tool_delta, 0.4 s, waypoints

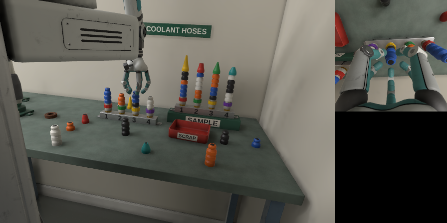R -134 218 890, 0 100 0, -37 0 93, 45, tips 0 -30 147, 29 -9 147, 18 25 146, -18 24 146, -29 -10 146. Base. Camera 1231, 2 33 94, 100 -6 0

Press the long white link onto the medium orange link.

R548478476500500500492t500505498i494502498m497495498r504495498l506502498 B500500500
